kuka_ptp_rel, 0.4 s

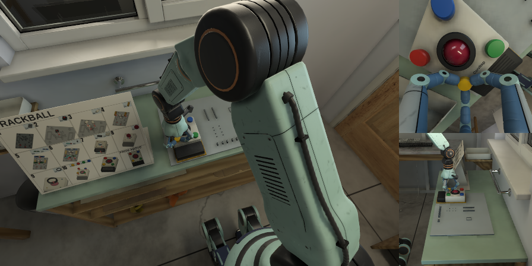R joints -19 30 104 -6 36 -161, 434 162 55, -1 -1 -100, -100 -9 1, 21, tips 0 -20 132, 16 8 132, -16 9 132. Torso joints 172. Base. Head -17 57. Camera 46 189 698, 52 -16 -84, -30 -95 0

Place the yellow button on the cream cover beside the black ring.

PTP_REL {A1 0.07, A2 0.22, A3 0.02, A4 -0.01, A5 -0.25, A6 -0.04}
GRIP(6.7)
SET_index({index_x 0.4, index_y 1.3, index_z 0.0})
SET_middle({middle_x -1.0, middle_y 0.1, middle_z 0.3})
